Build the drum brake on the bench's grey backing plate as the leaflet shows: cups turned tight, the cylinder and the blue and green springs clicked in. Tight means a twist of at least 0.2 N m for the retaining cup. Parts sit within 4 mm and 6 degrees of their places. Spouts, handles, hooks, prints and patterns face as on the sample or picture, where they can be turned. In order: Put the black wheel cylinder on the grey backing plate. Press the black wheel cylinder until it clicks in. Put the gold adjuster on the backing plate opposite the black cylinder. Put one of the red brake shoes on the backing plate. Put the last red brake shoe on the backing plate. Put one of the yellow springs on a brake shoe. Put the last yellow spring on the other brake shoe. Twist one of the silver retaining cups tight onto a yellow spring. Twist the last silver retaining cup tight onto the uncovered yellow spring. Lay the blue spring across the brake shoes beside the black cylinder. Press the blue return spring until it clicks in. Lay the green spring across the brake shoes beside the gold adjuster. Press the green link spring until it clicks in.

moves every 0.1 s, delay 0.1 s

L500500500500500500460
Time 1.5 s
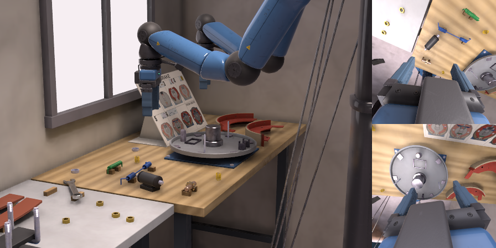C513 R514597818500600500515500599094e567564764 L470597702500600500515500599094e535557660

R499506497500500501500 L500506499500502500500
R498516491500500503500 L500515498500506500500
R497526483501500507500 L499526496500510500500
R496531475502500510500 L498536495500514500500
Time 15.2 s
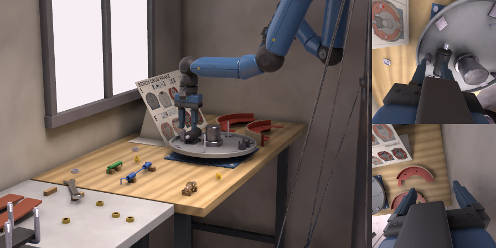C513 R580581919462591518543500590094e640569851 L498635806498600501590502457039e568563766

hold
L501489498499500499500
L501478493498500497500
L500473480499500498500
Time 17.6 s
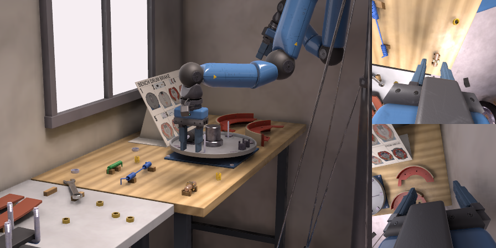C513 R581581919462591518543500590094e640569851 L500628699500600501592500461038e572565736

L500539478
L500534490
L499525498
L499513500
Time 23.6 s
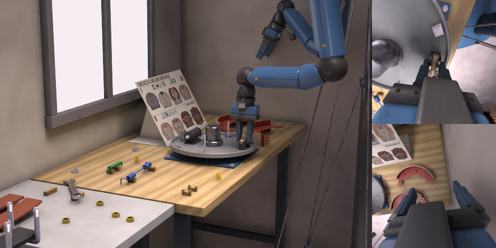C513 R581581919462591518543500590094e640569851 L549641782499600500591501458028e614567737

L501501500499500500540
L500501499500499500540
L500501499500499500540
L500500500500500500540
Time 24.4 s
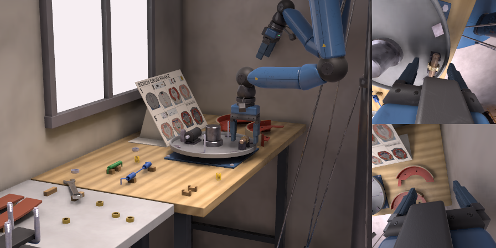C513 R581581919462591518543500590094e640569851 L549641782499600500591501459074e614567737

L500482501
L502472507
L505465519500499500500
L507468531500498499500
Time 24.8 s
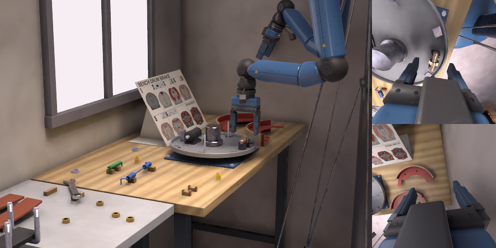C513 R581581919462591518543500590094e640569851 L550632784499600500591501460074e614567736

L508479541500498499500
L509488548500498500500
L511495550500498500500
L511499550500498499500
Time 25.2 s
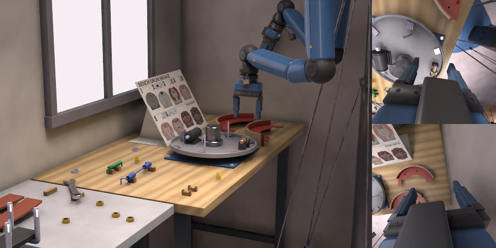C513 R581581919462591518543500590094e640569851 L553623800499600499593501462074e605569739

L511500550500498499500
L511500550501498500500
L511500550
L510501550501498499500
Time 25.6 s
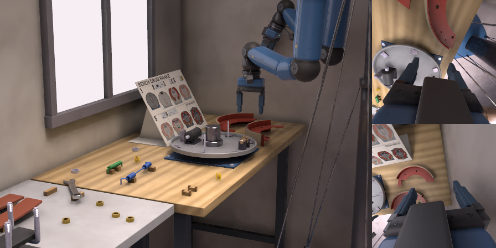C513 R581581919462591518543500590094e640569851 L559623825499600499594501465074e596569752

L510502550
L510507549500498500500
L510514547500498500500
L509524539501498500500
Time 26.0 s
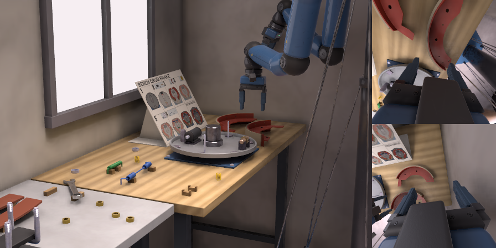C513 R581581919462591518543500590094e640569851 L563626847499600499595500468074e590567770

L506534529501497500500
L503536517
L501530507501499500500
L500520501
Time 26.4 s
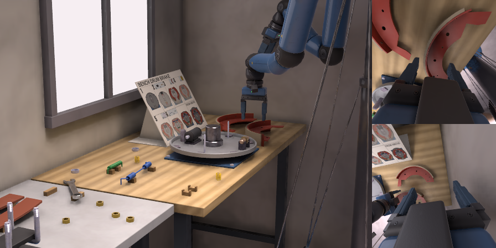C513 R581581919462591518543500590094e640569851 L566638858500600499596500471074e587562784

hold
L500501499
hold
hold
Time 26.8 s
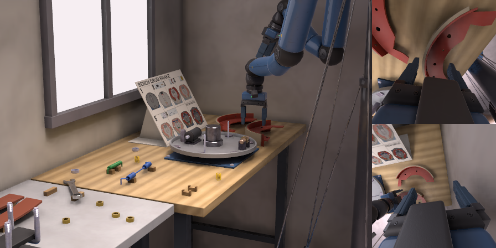C513 R581581919462591518543500590094e640569851 L566643859500600500596500471074e587561785

L500508500
L500516500
L500518500
L500517500
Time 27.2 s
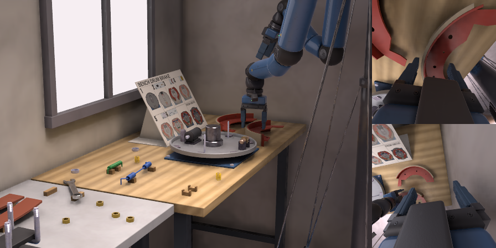C513 R581581919462591518543500590094e640569851 L566648859500600500596500471074e587561786

L500516499
L500513500
L500507500
hold
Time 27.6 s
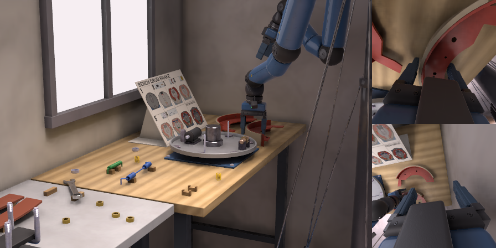C513 R581581919462591518543500590094e640569851 L566654859500600500596500471074e585559790

hold
L500499500500500500460
L500499500500500500460
L500500500500500500460
L500500500
hold
L500499500500500500460
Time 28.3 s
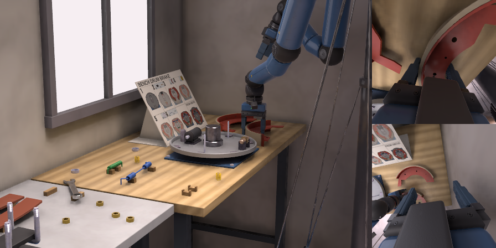C513 R581581919462591518543500590094e640569851 L566655859500600500596500471064e585559791

L500497500500500500490
L500487500500500500490
L500474501501499501490
L499459500501498501500
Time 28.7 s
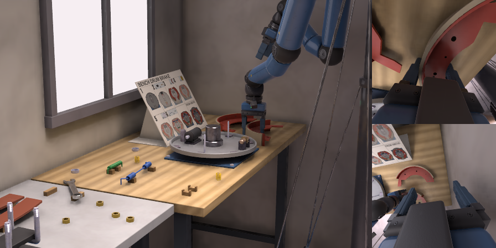C513 R580581919462591518543500590094e640569851 L566653858500600499596499471063e586559789

L499448497500496500500
L495449492500490500500
L492455487500484500500
L489463481500482499500
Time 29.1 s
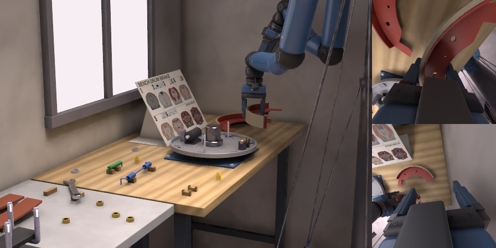C513 R580581919462591518543500590094e640569851 L565636858499600500597501476062e588563781

L485469477500483499500
L481476470500483500500
L478482465500482500500
L475489460499483500500
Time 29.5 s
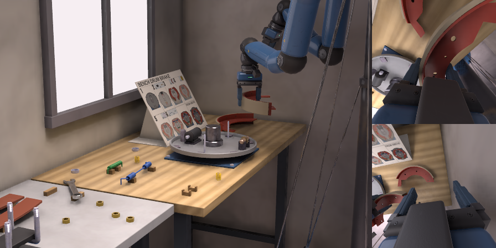C513 R580581919462591518543500590094e640569851 L558620846500600501600500506062e588566772

L474493458499484500500
L473496456500484500500
L473498456500484500500
L473498456500484500500
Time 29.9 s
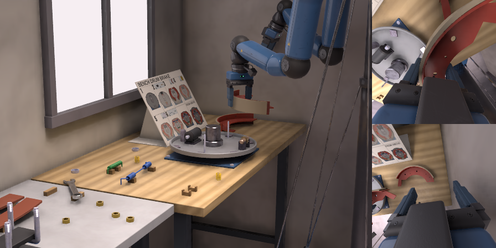C513 R580581919462591518543500590094e640569851 L547618828500600500595500532062e590568761

L473497457500484500500
L473497457499484500500
L473497457499484500500
L473498456500485500500
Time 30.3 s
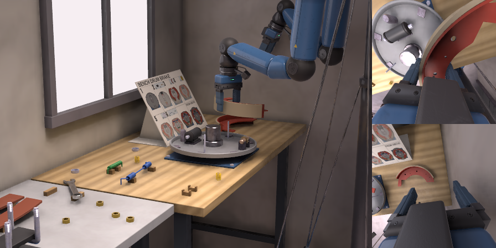C513 R580581919462591518543500590094e640569851 L534618808500600500584500554062e592569754

L473498456500485500500
L473497456500484500500
L473497457500484500500
L473500457500484500500
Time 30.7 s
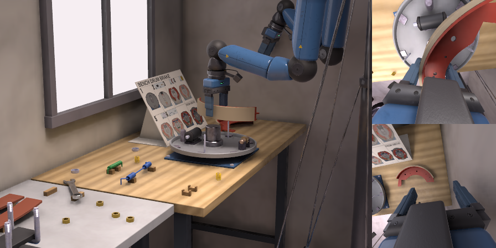C513 R580581919462591518543500590094e640569851 L524618791500600500571500571062e593569751

L474505460499484500500
L479515467499485500500
L484522476500486500500
L491523487500492500500
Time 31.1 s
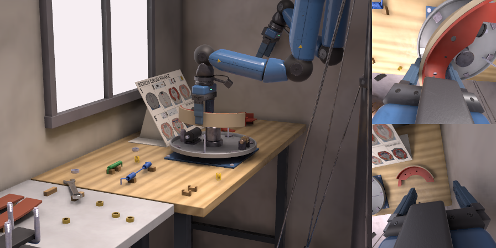C513 R580581919462591518543500590094e640569851 L512622772500600500549500587062e589569751

L497519496
L500510499
L501501500
hold
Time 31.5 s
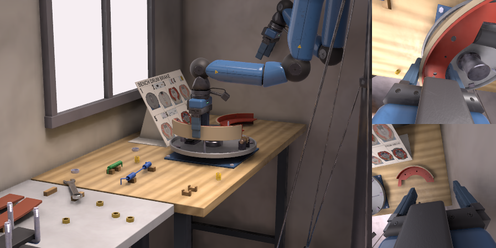C513 R580581919462591518543500590094e640569851 L509632768500600500542500591062e588569751

hold
R501500500500500500480 L500499500501501499500
L500503500502502497500
L500505500
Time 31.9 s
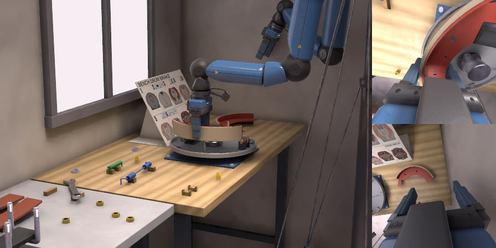C513 R580581919462591518543500590094e640569851 L509632768500600500543500590062e587569751

L500507500
R501499500 L501512500
L501516500
L501514500
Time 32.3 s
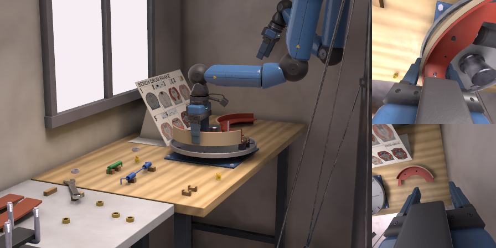C513 R580581919462591518543500590074e640569851 L509638768502600501544498590062e586569751

L501509500
L501503501
hold
L501498500
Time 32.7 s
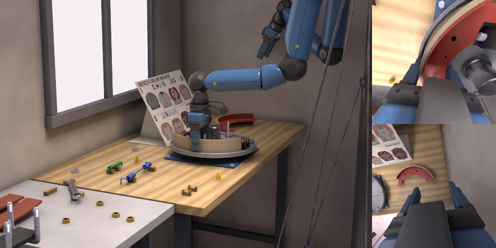C513 R580581919462591518543500590074e640569851 L509643768502600502544497590062e585569752

hold
L501501500499500500510
L501501500499500500507
hold
hold
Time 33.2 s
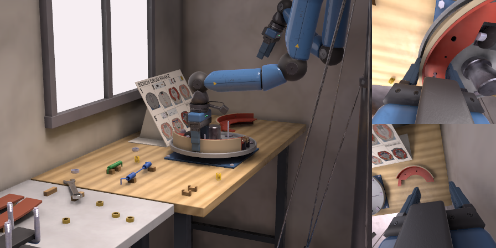C513 R581581919462591518543500590074e640569851 L509643768502600501544498590062e584568752

hold
L500500500
R499500499500499500500 L500497500
R495505497500496499500 L500486499499500501500
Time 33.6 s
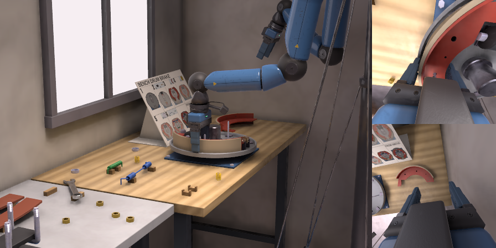C513 R580581919462591518543500590074e640569851 L509643768503600501544498590069e585569752

R490511494499492498500 L500473497
R484516491498488496500 L500462492499500501500
R480520490498484495500 L500454486
R478521489499483495500 L500456476500499500500
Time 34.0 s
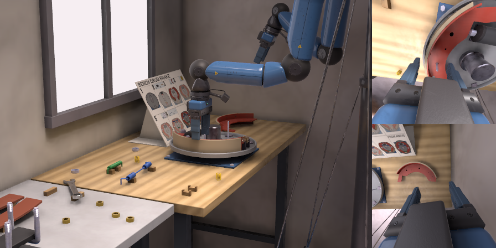C513 R575587916464593511529500596074e639569853 L509630765501600499544500590069e587569751

R478521489499483496500 L500463468501499500500
R479521488499483496500 L501473469
R479521489500483495500 L501484476500500500500
R479521489500483495500 L500493486
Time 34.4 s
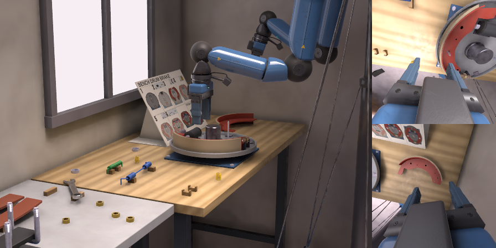C513 R566596912469595501506501600074e635569856 L509616754500600501543499590069e588569750

R479521490500483495500
R479523490501483495500
R478524490501483495500
R478525490501483495500
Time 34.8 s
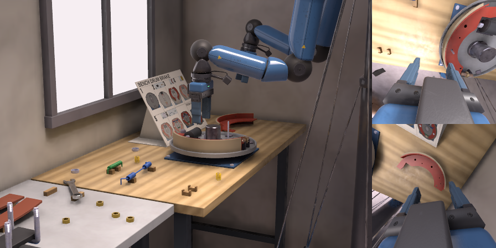C513 R555608906479598494476501597074e629567859 L509614751500600500543500590069e588569749

R480525490502483496500
R483525491502483496500
R484525492502483496500
R487525494503483496500
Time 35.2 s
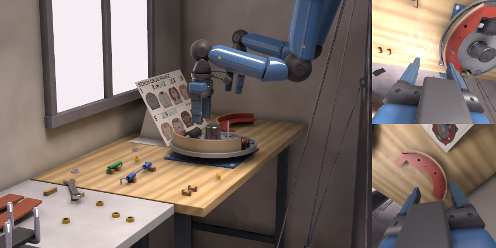C513 R547619902488599492451501587074e621565862 L509614751500600500543500590069e588569749

R489525495503483496500
R491525496504483497500
R493525497504483497500
R496525499504484497500
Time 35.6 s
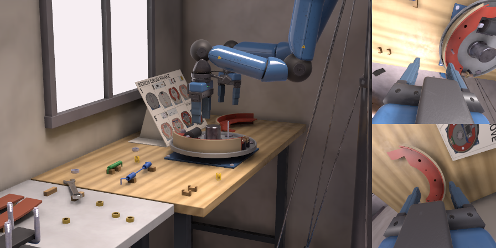C513 R542631900496600495430501571074e614563864 L509614751500600500543500590069e588569749

R497524499504485497500
R499522500503489498500
R500518501501494500500
R501510500500498500500
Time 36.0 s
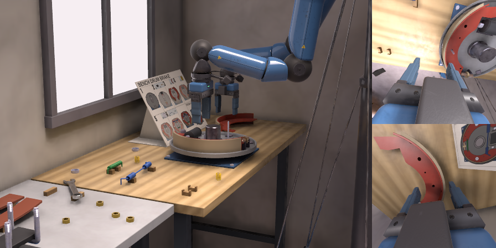C513 R541641900501600499417501556074e609561865 L509614751500600500543500590069e588569749

hold
hold
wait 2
R499500499
hold
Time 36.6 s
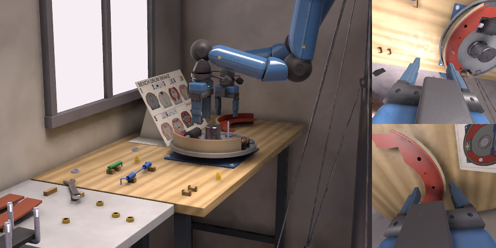C513 R541643900501600499417501555074e608560865 L509614751500600500543500590069e588569749

hold
R500499500
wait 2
R500508500
R500516499
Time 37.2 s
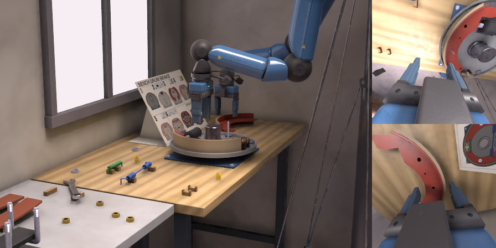C513 R541643900500600499417501555074e608560865 L509614751500600500543500590069e588569749

R500518499
R500517500
R500516500
R500512500
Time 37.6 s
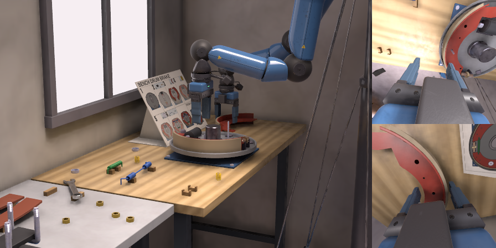C513 R541650900501600499417501555074e605558867 L509614751500600500543500590069e588569749

R500507500
hold
R500499500
hold
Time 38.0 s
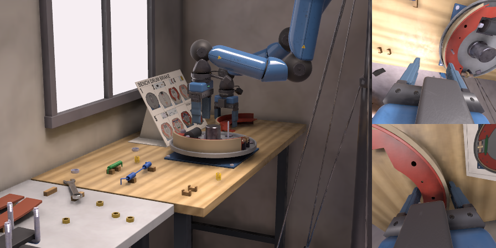C513 R541654900500600499417501555074e602557868 L509614751500600500543500590069e588569749

R501500500501500500460
R500500500501500500460
R500499500500500500460
R500499500
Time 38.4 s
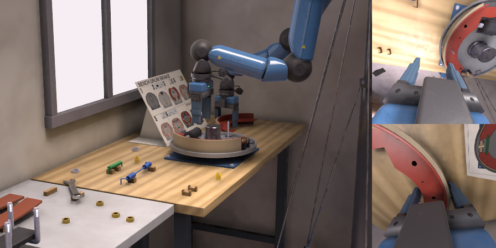C513 R541654900501600500417500555074e603557867 L509614751500600500543500590069e588569749

R500500500500500500460
R500500500500500501490
R500498500500501501490
R500487500500501500490
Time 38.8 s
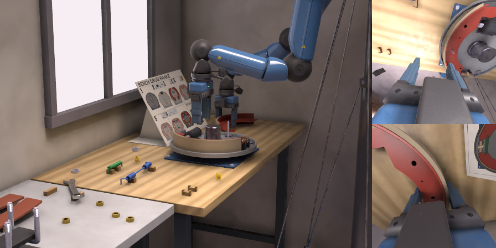C513 R541654900501600499417501555063e603557868 L509614751500600500543500590069e588569749

R499473500
R499460498501502500500
R500450496500506500500
R500452492500511500500
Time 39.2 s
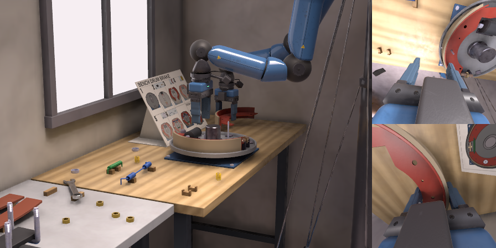C513 R541645899500600500418500557063e608560864 L509614751500600500543500590069e588569749

R499460489500515500500
R498468484500518500500
R497472480500518500500
R498477475500517500500
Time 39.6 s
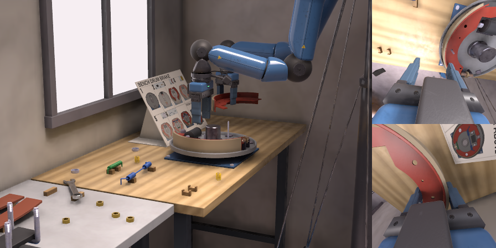C513 R540627895500600500433500574062e613563861 L509614751500600500543500590069e588569749

R498480471500518500500
R498484467499518500500
R498488463499517500500
R497492459500517500500
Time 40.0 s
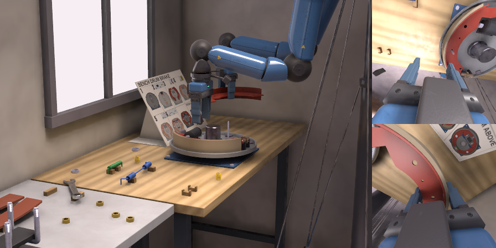C513 R539619882500600500456500590062e615564856 L509614751500600500543500590069e588569749

R496496455500518499500
R496497454499517499500
R496497454499517500500
R497497454499517500500
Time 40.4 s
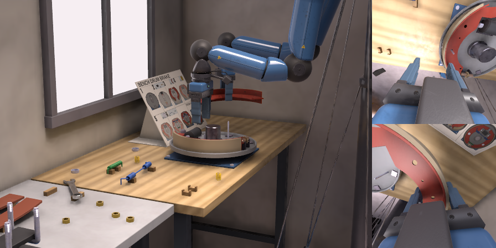C513 R538618863501600500483500599062e616565851 L509614751500600500543500590069e588569749

R497497454500517500500
R497498453500518500500 L501499500
R496499453499518500500
R496502455499517501500
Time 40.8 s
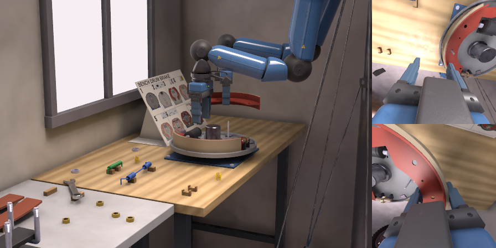C513 R536618842501600501511499599062e616565845 L509614751500600500543500590069e588569749

R496506460499517501500
R498514469499516500500
R498519478499514500500
R499522488499509500500
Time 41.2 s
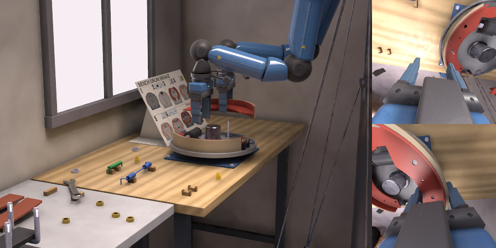C513 R535622825500600500537500593062e613564840 L509614751500600500543500590069e588569749

R500521495
R500512499
hold
hold
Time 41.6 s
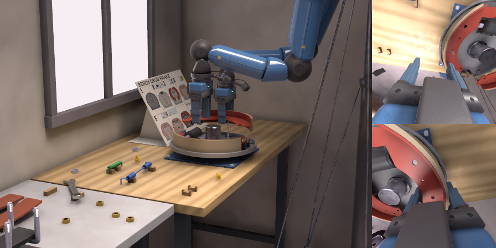C513 R535632821500600500545500589062e612563839 L509614751500600500543500590069e588569749

hold
R501499500499498501500 L501499500500500500460
R500502500498497501500
R500505500498498501500
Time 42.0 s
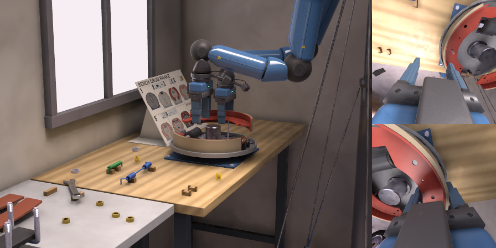C513 R534632821500600499543501590062e612564839 L509614751500600500543500590069e588569749

R501508500
R501513500
R501517499
R500515499
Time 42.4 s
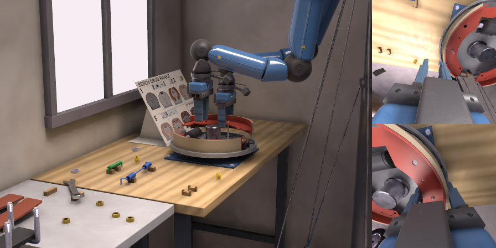C513 R534636821499600498542502591062e612564839 L509614751500600500543500590029e588569749

R500510500
R500503500
hold
hold
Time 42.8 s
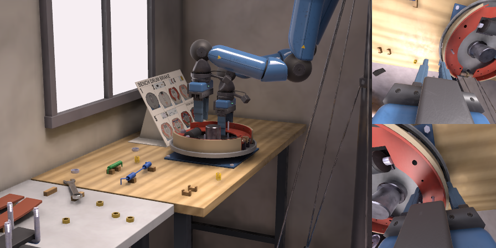C513 R534643821499600498542503591063e610563839 L509614751500600500543500590029e588569749

R501500500500500500510
R501500500500500500507
L500500499
hold
R501493501501500499500 L502501495
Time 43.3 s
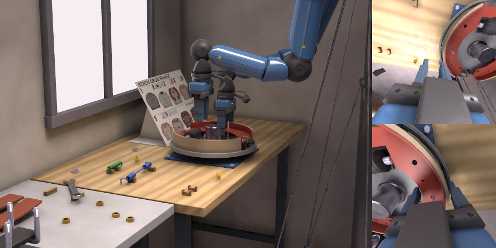C513 R534643821499600498542503591072e610563839 L509614751500600500543500590029e588569749

R501481501502500499500 L506504486500499500500
R503469506502500501500 L511507474500497501500
R506459513502500503500 L515510465500497501500
R511457522503500504500 L518515461500497500500
